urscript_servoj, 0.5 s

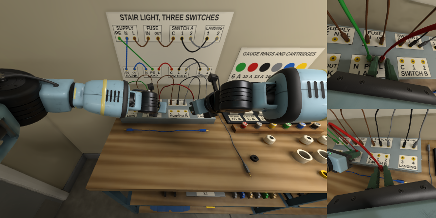R joints 133 44 -109 120 58 -57 70, 557 -132 147, 63 24 -74, 34 -94 -1, 12. L joints 124 17 -113 92 52 -56 85, 639 30 68, 67 -12 -74, -17 -98 1, 19. Torso joints 416. Base. Head 0 42. Camera 193 0 470, 74 0 -67, 0 -100 0
servoj([2.3246, 0.7693, -1.8951, 2.1002, 1.0084, -0.9864, 1.2191]) # right
rq_move(226) # right
servoj([2.1718, 0.2929, -1.9767, 1.6131, 0.9073, -0.9783, 1.4800]) # left
rq_move(210) # left
set_torso([0.416])
set_base([0.000, 0.000, 0.0000])
set_head([0.0013, 0.7318])

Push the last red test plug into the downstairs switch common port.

servoj([2.2998, 0.7033, -1.8835, 2.0391, 1.0014, -0.9855, 1.2307]) # right
rq_move(254) # right
servoj([2.3014, 0.3827, -1.9499, 1.8110, 1.0120, -1.0466, 1.4363]) # left
rq_move(201) # left
set_torso([0.415])
set_base([0.000, 0.000, -0.0001])
set_head([0.0002, 0.7316])
